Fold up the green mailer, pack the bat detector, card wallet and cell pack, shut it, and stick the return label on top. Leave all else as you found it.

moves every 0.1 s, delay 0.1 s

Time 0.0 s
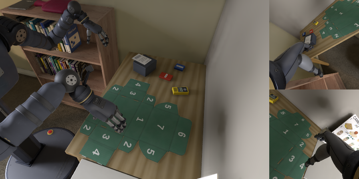C545 R476632338500600500597500474096t515488623i521606624m504606625r487607622l472604602e403595280 L441630480500600500403500525096t515512623i521394624m504394625r487393622l472396602e361637491

hold
Lm500502500
Li498500500m500519499r500511501l500502501
Li496500500m500544485r500542494l502524507
Li495500500m502556462r502564467l506554496
Lm502542456r503552448l507562468
Li498500500m502519468r502524454l504539454
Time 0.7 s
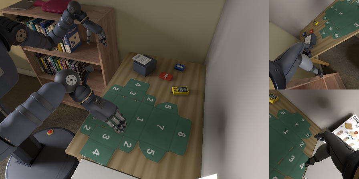C545 R476632338500600500597500474096t515488623i521606624m504606625r487607622l472604602e403595280 L441630480500600500403500525076t515512623i517395624m505447601r488449604l476436606e361637491

Lr501504475l502512462
Lm500502493
Lm500500495r500500498
Lr500500498l500500498
Ri501500500r500489501l500498501
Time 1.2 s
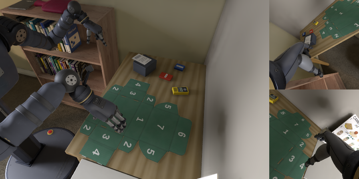C545 R476632338500600500597500474096t515488623i521606624m504606625r487607622l472604602e403595280 L441630480500600500403500525071t515512623i516395624m506457575r490460567l479461561e361637491

Ri502500500m501500500r500458494l502476507
Rm502500500r502436467l506446496
Rm502500500r503448447l507438468
Ri501500500r502475456l504461454
Rl502488462
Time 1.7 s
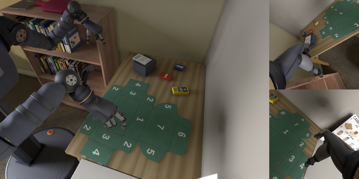C545 R476632338500600500597500474096t515488623i523606624m506606625r490540581l478542588e403595280 L441630480500600500403500525072t515512623i516395624m506456574r490460566l478461560e361637491

hold
Rt500501500i500499500m500499500r500501495l501500494 Lt500499500i500501500
R497513497501500503500t500509501i500488501m500491500 L510504491500501501500t500491501i499509501
R493532494502499508500t500511501i500485501m500488500 L525511478501504502500t500489501i500511501
R491546490503499511500t500515501i500487500m500488500 L536515469502505503500t500486500i500515497
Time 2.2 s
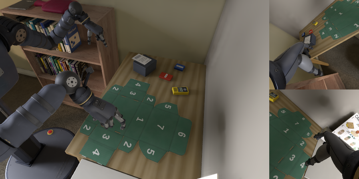C545 R475636338497600501597504475092t515493624i524598625m506601625r490540567l479539560e403596280 L444632477499600500404499527064t515507624i515400625m506456574r490460566l478461560e362636491

R491550489503499511500t500506500i500496500m500489500 L540516466502505503500t500488494i500514490
R493550489503499509500t500506500i500497500m500495500e493520497 L539516466501505502500t500487487i501515483
R496548490502499506500m501500500e493518498 L538516467501505502500t500488484i500508488
R498535493501499503500t500507500i500496500m501500500r500500498l500500499 L538516467501505502500t500495491i500503493
R499516497500500501500t500502500i500499500m500499500r500500499l500501500 L539516467501505502500t499498497i499499500e541491490
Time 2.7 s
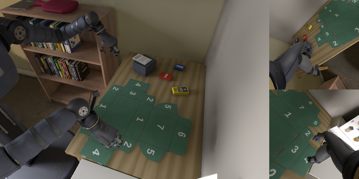C545 R471662332480598505595520477070t515505624i524588625m506591625r490540567l479539560e400607278 L465641460493600504407492536033t516487611i516422609m506456574r490460566l478461560e378626495

R500503499m500497500 L539516467501505502500t500497499i500503500m500500499r500499499l501500499e542502480
Rt500498500l500500501 L539516466500505502500t500498497i500501498m501500500r500499500l501500500e543508471
Rm500499500 L539516466500505502500t500498500i500503499m500500499l500500499
L539516465501506502500t500495499i501505497m500500497r500500497l500500497
L539516465502506502500t501500499i500499500m500500501r500501500l500501500
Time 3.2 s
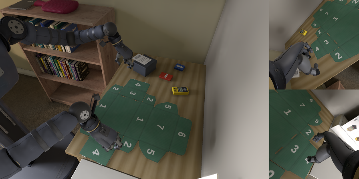C545 R471664332480598505595521477067t515506624i524587625m507588625r490540566l478539560e399609278 L483649445488599506411486543029t515484608i516423608m506456574r490459566l479461560e401626484

L539516465502506502500t501501498m500500501r500500501l500500501
L539517466501505502500r500500502
L538518467501505502500
L533525473501504501500
L526533483501503500500
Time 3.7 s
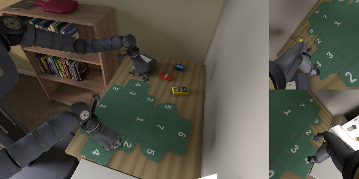C545 R471663332480598505595521477067t515506624i524588625m507588625r490540566l478539560e399609278 L504658428483598510417480552029t516484607i516422608m506456574r490460566l478461560e422626462

L515529492
L506514497
hold
hold
hold
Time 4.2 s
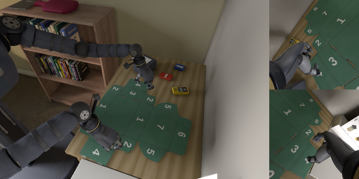C545 R471663332480598505595521477067t515506624i524588625m507588625r490540566l478539560e399609278 L512669423483598512418479554030t516484607i516422608m506456574r490460566l478461560e426625453

hold
R501516496 L504516501
R502530493 L507530502
R502529494 L506528502
R502518496 L504517501
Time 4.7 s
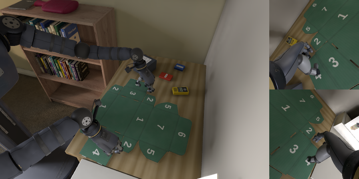C545 R471672330480598505595521477067t515506624i524588625m507588625r490540566l478539560e398612278 L514677424483598512418479554030t516484607i516422608m506456574r490460566l478461560e426626450

R500508498 L502508501
hold
Ri500501500
hold
R500503500 L499502501
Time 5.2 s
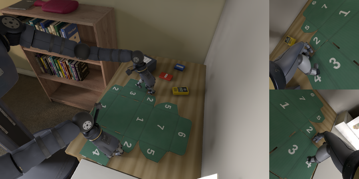C545 R472674329481598505595520477067t515506624i524587625m507588625r490540566l478539560e397614279 L515679424484598511418480554029t516484607i516423607m506456574r490460566l478461560e427626449

R499502503 L495501499i499498501
R496501507i500502500 L491500498
R491500510 L485500501
R487500510500498501500 L480500507500499501500
R483501510 L476501511500498501500
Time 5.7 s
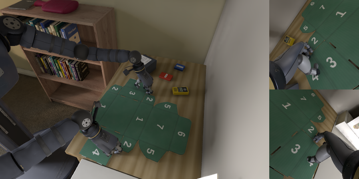C545 R469674332481598505595520477068t515506624i523589625m506588625r490540566l478539560e397614279 L510679424484598511418480554030t516484607i516422608m506456574r490460566l478461560e424629452

R480501510500498501500e496500494 L473501512500498501500
R478501511501497501500i501499500e496500493 L471501513500498501500
R477501512501497501500 L469501515500497501500
R476501512500497501500i501498500 L468501515500497501500
R476501512500497501500 L468501515500498501500
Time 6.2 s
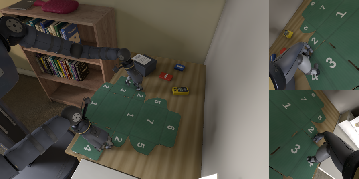C545 R459674337480598504596520482068t515506624i523589625m506589625r490540566l478539560e395615276 L495679431483598511416480550030t516484607i516422608m506456574r490460566l478461560e412635466

R478501511500497501500 L469501514500498501500
R480501510i501500501 L471501513500498501500
R482501509500498501500 L475501511500498501500
R485501508 L480501509i500501500
R491501505 L489501505
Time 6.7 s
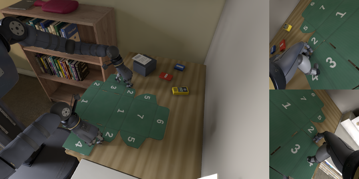C545 R448674342480598503597520485068t515505624i524589626m506588625r490540566l478539560e393617274 L480679437483598510414480546030t516484607i516422608m506456574r490460566l478461560e399636478

R497501502501499501500
Ri501499500
hold
R500499500i501499499 L500499499500500501500
R501489500500499500500e502492498 L505491501498499503500
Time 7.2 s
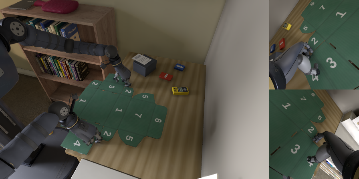C545 R446674343480598503597521486068t515505624i524588626m506588625r490540566l478539560e392618274 L479679438482598510414480546029t516484607i516423607m506456574r490460566l478461560e396635480

R502479501500498499500e504487497 L511483502495497506500i500499500
R500482509501496497500i500501500 L514484501492496510500
R497492521502493495500i499501500 L512491500490496513500
R496499533502489493500 L512495500490496513500
R495502541502487491500 L512497499490495513500
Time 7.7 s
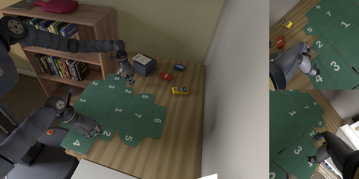C545 R446667349485599503599515494067t515505624i524588625m506588625r490540566l478539560e394615274 L484673438466594495415471545030t516484607i516422608m506456574r490460566l478461560e404633476

R494503545503487490500e508508519 L512498499490495513500
R493504545503487490500 L511498499490495513500
R493504544503486490500 L511498499490495513500
R493504544503486490500 L511501499490496513500
R494504544503486490500e506508522 L509508499492497510500
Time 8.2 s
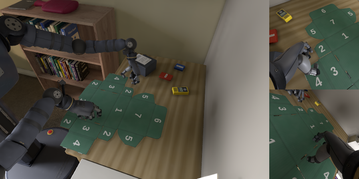C545 R443669373502600507598497520068t515505624i524588625m506588625r490540566l478539560e398620285 L489671437446580474420460544030t516484607i516422608m506456574r490460566l478461560e417629466

R494504541503488491500e505507520 L505514499495498506500
R496506525503493493500 L502511500498498503500
R498509508502497494500
R499510499502499495500 L500500500
R498509498502500496500
